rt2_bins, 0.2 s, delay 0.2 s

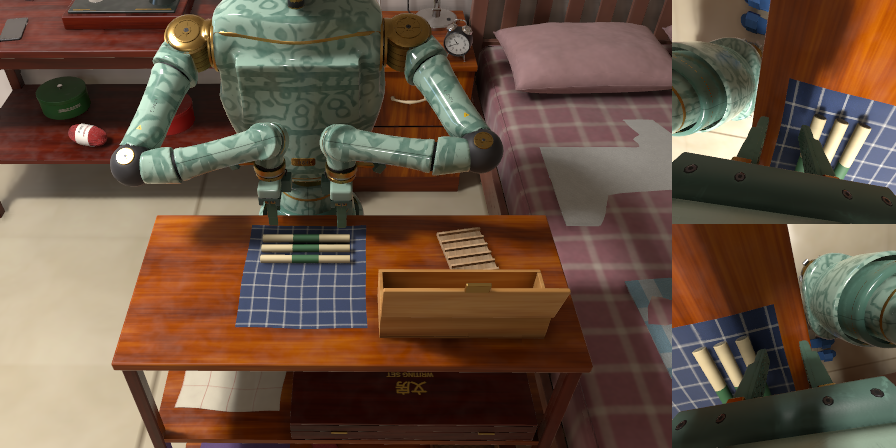R 316 -60 41, 0 -1 -100, -100 2 0, 40. L 323 97 38, 1 0 -100, 100 0 1, 40. Base. Camera 1443 115 1090, -72 -2 -69, -2 100 -1

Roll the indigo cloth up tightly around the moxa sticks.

0 129 128 121 128 128 128 163 128 128 121 128 128 128 163 128 128 128
